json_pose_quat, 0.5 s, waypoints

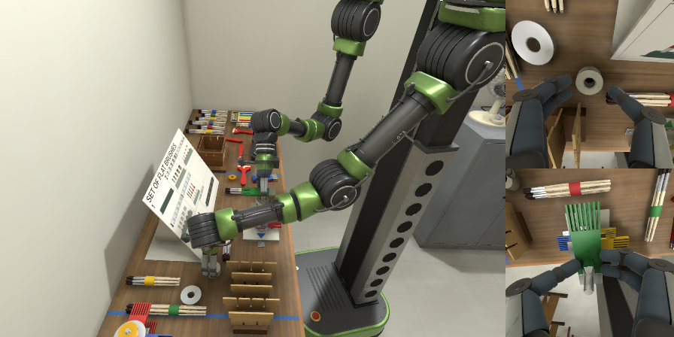R 429 26 181, 0 -1 -100, -21 -98 1, 25, tips 0 -21 129, 12 21 131, -12 21 131. L 616 181 50, 0 0 -100, -28 -96 0, 53, tips 0 36 145, 12 -34 147, -12 -35 147. Base. Camera 640 737 808, -19 -79 -59, -98 21 4
{"right": {"position": [0.429, 0.026, 0.181], "rotation": [0.003, 0.994, -0.105, -0.002], "gripper": 0.025, "thumb": [0.000, -0.021, 0.129], "index": [0.012, 0.021, 0.131], "middle": [-0.012, 0.021, 0.131]}, "left": {"position": [0.616, 0.181, 0.050], "rotation": [0.001, 0.990, -0.140, -0.001], "gripper": 0.053, "thumb": [0.000, 0.036, 0.145], "index": [0.012, -0.034, 0.147], "middle": [-0.012, -0.035, 0.147]}, "base": [0.000, 0.000, 0.000]}

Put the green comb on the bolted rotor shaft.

{"right": {"position": [0.429, 0.025, 0.155], "rotation": [0.002, 0.994, -0.105, -0.001], "gripper": 0.010, "thumb": [0.000, -0.010, 0.123], "index": [0.012, 0.013, 0.127], "middle": [-0.012, 0.013, 0.127]}, "left": {"position": [0.616, 0.181, 0.030], "rotation": [0.001, 0.990, -0.140, 0.000], "gripper": 0.054, "index": [0.012, -0.035, 0.147]}}
